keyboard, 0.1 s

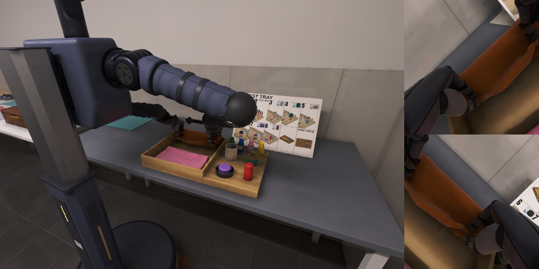R 37 474 891, 0 99 14, 21 -14 97, 0, tips 16 38 124, 16 56 124, 7 45 63, -10 43 56, -22 42 51. L -129 474 966, 10 99 9, -59 13 -80, 0, tips 15 -39 125, 16 -55 126, 6 -45 63, -10 -43 56, -22 -42 51. Base. Camera 534, -1 43 90, 100 2 0

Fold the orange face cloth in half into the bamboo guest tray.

R> a3 f4 s6 L> a3 f4 s6
